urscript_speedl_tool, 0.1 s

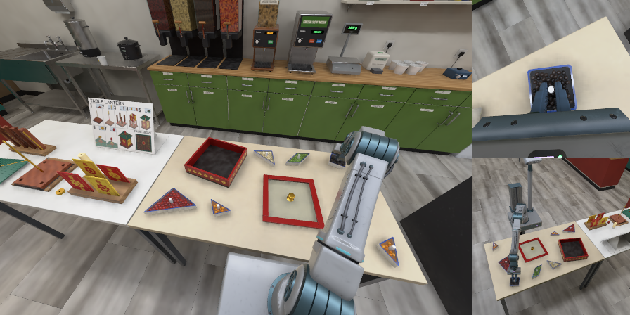R 587 670 664, 24 89 40, 85 1 -53, 12. Base. Camera 1566, 0 71 71, 100 0 0

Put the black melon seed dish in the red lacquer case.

speedl(in_tool([0.038, -0.002, -0.076, 0.00, 0.00, 0.00]), a=5)
rq_move(255)
set_base([0.000, 0.000, 0.00])
